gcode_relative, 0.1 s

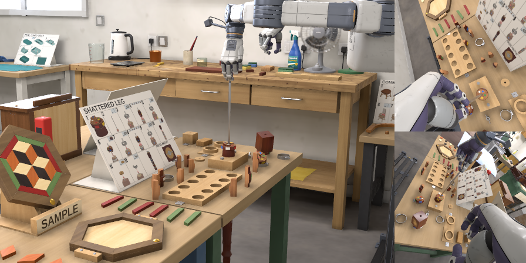R 401 -330 369, 1 0 -100, 62 78 0, 16, tips 17 25 106, 17 69 108, 7 43 74, -10 40 66, -22 39 60. L 547 -30 318, -7 -43 -90, -16 -89 43, 0, tips 15 -39 124, 24 -53 126, 6 -54 125, -10 -40 65, -22 -39 59. Base. Camera 385 1975 587, 14 -96 -23, -99 -14 0

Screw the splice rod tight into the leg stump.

T1 G91 G1 X0.0 Y0.0 Z0.0 A0.0 B0.0 C0.0 S16.5
T2 G91 G1 X0.0 Y0.0 Z0.0 A0.0 B0.0 C-1.8 S0.0
